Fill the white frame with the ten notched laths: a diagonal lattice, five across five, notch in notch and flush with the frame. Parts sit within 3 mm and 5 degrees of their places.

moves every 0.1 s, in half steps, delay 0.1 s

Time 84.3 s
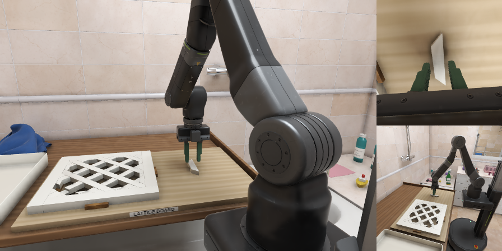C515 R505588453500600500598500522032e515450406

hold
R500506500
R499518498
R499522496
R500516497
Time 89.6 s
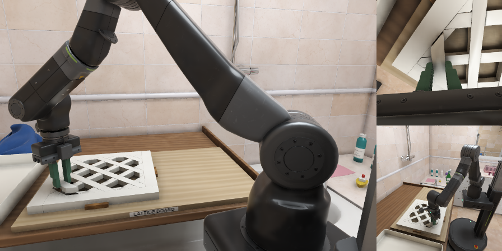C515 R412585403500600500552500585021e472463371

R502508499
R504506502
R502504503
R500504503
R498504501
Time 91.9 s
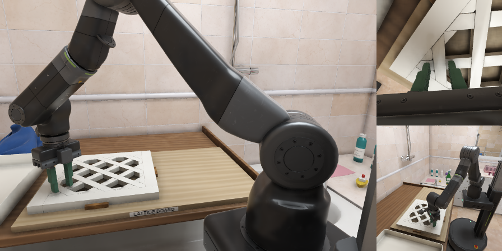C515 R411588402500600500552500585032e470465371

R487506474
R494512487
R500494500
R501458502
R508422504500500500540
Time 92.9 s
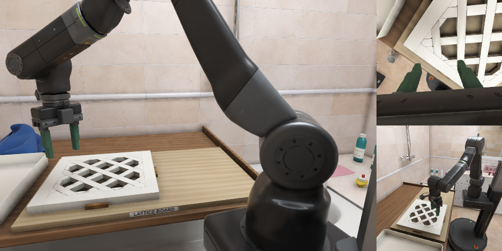C515 R420556404503600497552501585082e488449369

R581408541494500489528
R585412543495500491500
R586414544497500492500
R586416541497500492500
R575426537498500494500
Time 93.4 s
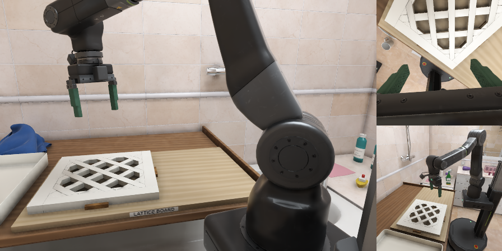C515 R442531416510599493552501585110e507439370

R556444529
R535466518
R516486508
hold
hold
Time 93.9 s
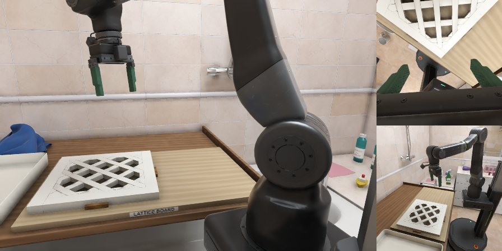C515 R450523421511599493552500585110e513436370

hold
hold
hold
hold
hold
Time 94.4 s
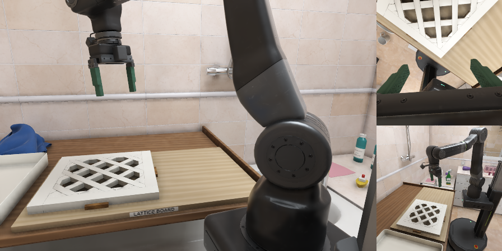C515 R450523421512599493552500585110e513437370

hold
hold
hold
hold
hold
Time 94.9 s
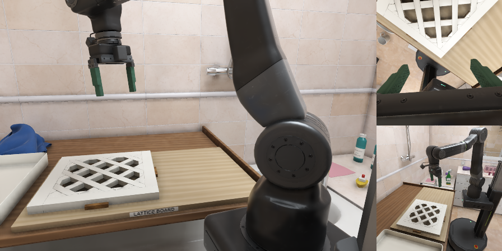C515 R450523421512599493552500585110e513437370

done
